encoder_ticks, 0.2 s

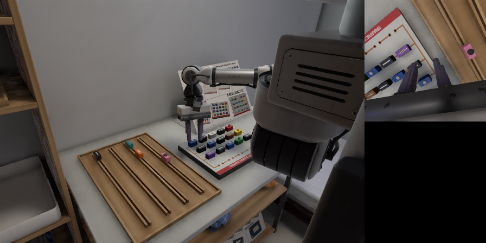R joints 76 93 -93 114 -79 92 -122, 625 -135 99, -19 7 -98, 35 94 0, 32. Torso joints 602. Base. Camera 96 345 522, 70 -56 -45, -61 -79 2
2914,3107,993,3342,1153,3100,656,32,602,0,0,2048

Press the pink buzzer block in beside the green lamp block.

2852,3102,988,3335,1142,3103,608,32,602,0,0,2048
